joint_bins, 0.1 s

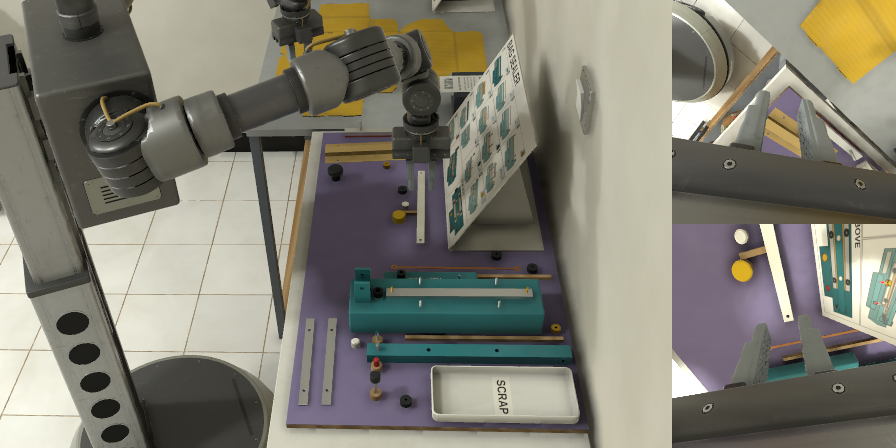R joints 103 5 -127 73 -62 22 92, 608 -138 941, -1 -6 -100, 91 -41 2, 28. L joints -60 143 40 107 -55 14 70, 510 340 985, 0 0 -100, 99 11 0, 28. Torso joints 766. Base. Camera 60 -1338 1973, 22 73 -65, 94 -33 -6

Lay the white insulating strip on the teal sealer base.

119 126 129 120 128 125 126 65 128 128 128 128 128 128 128 66 128 128 128 128
